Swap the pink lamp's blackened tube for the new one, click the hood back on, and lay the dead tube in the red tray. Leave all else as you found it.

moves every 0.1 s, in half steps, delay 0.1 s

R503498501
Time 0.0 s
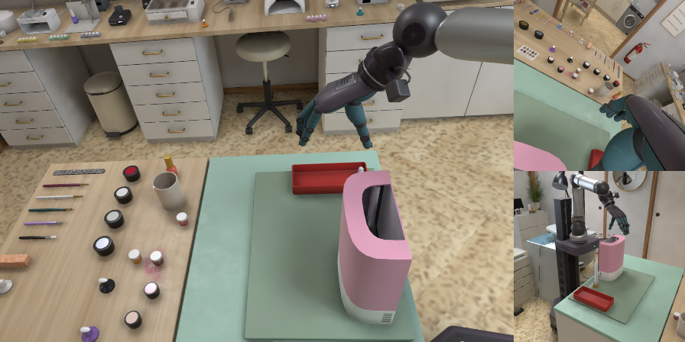C544 R524620392500600500402500522096t515488623i521606624m504606625r487607622l472604602e626561343

Rt500499499i500502499
Rt500492497i500509496m500505498r500503499
Rt500484492i500515491m500514492r500510495l499505497
Rt500479486i500521486m500520486r500517489l499510493
Rt499483487i500517487m500515488r500518487l498517485
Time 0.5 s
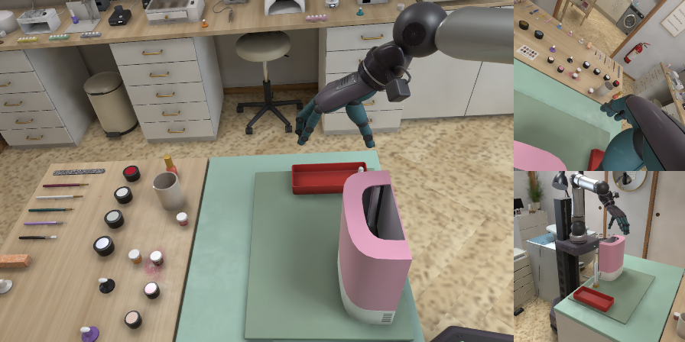C544 R524620392500600500402500522096t515481620i521612622m504611623r487610620l472605602e626561343

Rt497490491i500511490m500512490r500512490l499513488
Rt500496495r500508492
Rt500499498r500505496l500504495
R502500499i500501499r500503497l499504495
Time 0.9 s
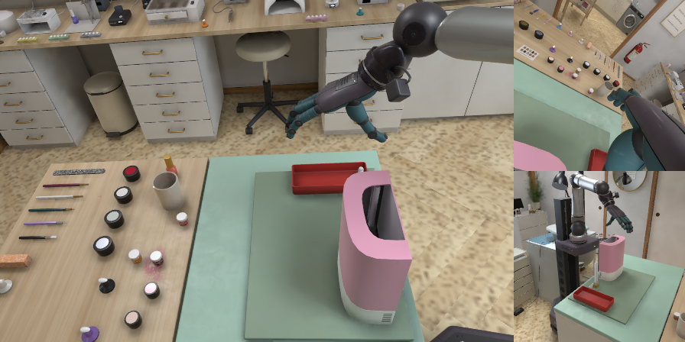C544 R524620392500600500402500522096t513464608i521629608m504629609r487628607l470620590e626561343

R508504490500498500500t501500499l499504495
R515512476500494500500
R530522450500490500500l499504496
R544534424500484500500l499504496
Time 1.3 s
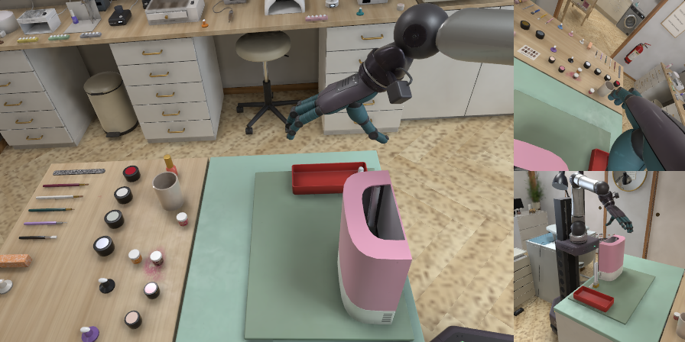C544 R525621391500600500402500521096t515464606i521630607m504630608r487630604l470622588e627560342

R554542406500480500500
R558546398500478500500
R553544409500480500500
R543536427500484500500
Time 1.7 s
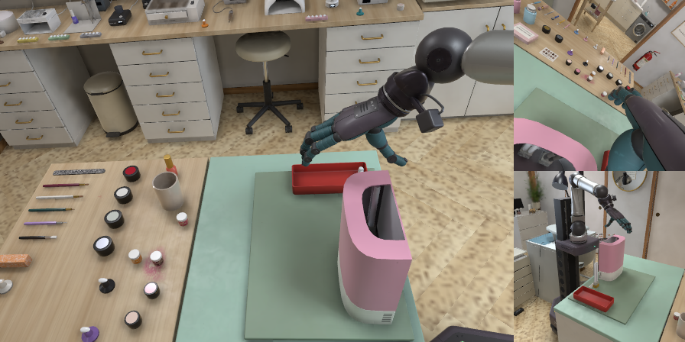C544 R531626378500600500401500512096t515464606i521630607m504630608r487631604l470624585e635560335

R531524452
R519512474498494501500
hold
hold
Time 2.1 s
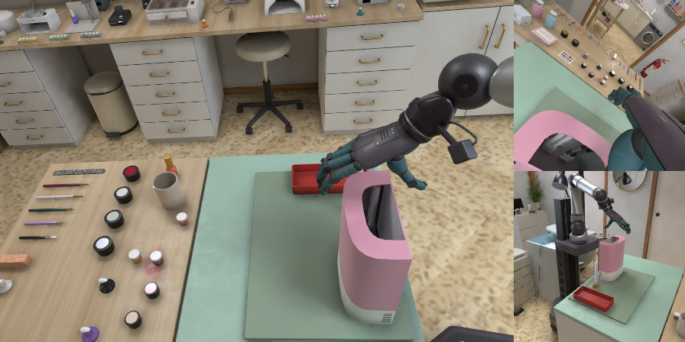C544 R537631368500600501400500505096t515464606i521630607m504630608r487631604l470624585e641561329

hold
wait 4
R502498503
hold
hold
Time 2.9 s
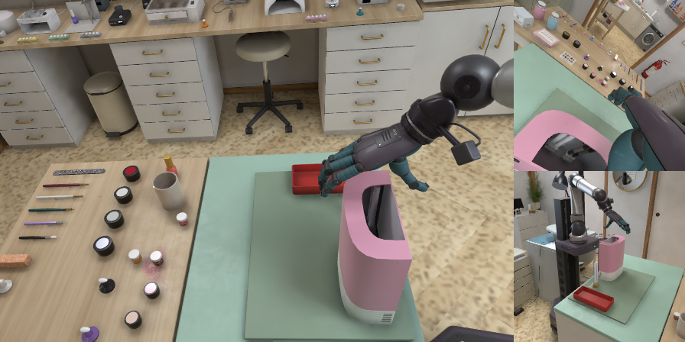C544 R537631368500600500400500504096t515464606i521630607m504630608r487631604l470624585e641561329

hold
R501502502t500501501i500499501m500498501r500499501l500499501
R502516503t500508508i500488510m500488510r500488510l502489511
R504532507t500512510m500488510l502489511
R507552507i500487509m500488509r500489509l501488510
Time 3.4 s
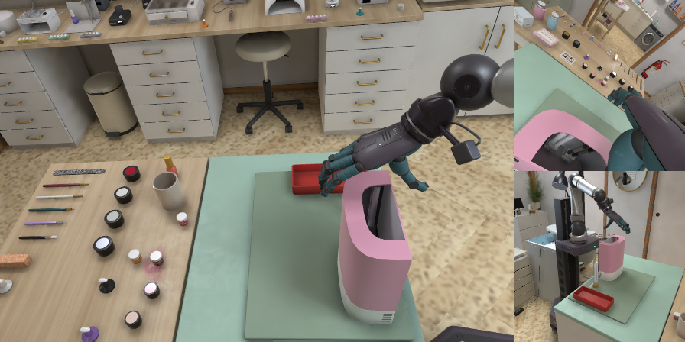C544 R537632368500600500400500504096t515465608i521627609m504628611r487628606l470621589e641561329

R507566507502498499500t500508506i500486509m500487508r500488508l500489508
R505566504t500505503i500488507m500487507r500489507l500485509
R502556503t500504502i500488506m500488505r500488506
R501536502500500500500t500504502i500486503m500488502r500488503l500492504
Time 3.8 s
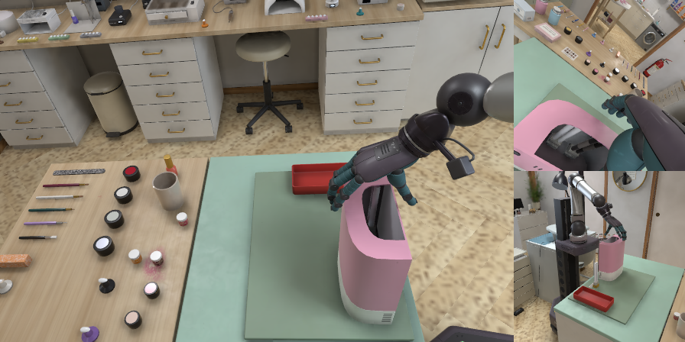C544 R538640369500600500400500503096t515478618i521611622m504611623r487612619l472603603e639561331

Rt500505503m500489501r500489501
R503508501t500508505i500493501m500489501r500488500
Ri500499500m500494500r500495500
Rt500512503m500501500r500495500
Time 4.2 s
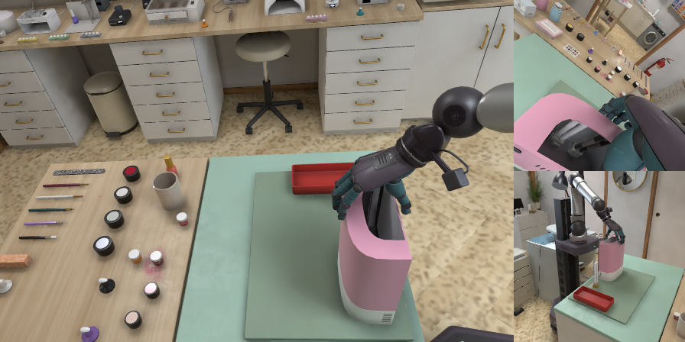C544 R538645369500600500400500503096t515484621i521598625m504598625r487598621l472595607e638561333

Rt500502501i500498501m500500499r500499500l500498501
Rt500520504i500486502m500493500r500496501
Rt501541503i499474501m500485500r500492501
Rt502559497i499466499m500481499r501490501
